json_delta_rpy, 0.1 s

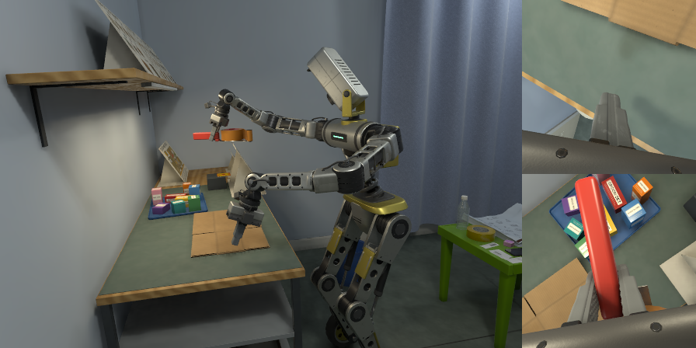R 541 -436 349, 36 -23 -91, -54 -84 0, 22. L 611 181 81, 41 -3 -91, -91 6 -41, 0. Base. Camera 845 1217 556, -30 -92 -23, -94 32 -6

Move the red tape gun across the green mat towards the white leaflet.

{"right": {"grip": 0.10}, "left": {"position": {"x": 0.2, "y": 0.9, "z": 0.2}}, "base": {"forward": -3.7, "left": -0.1, "turn_left": -1.8}}
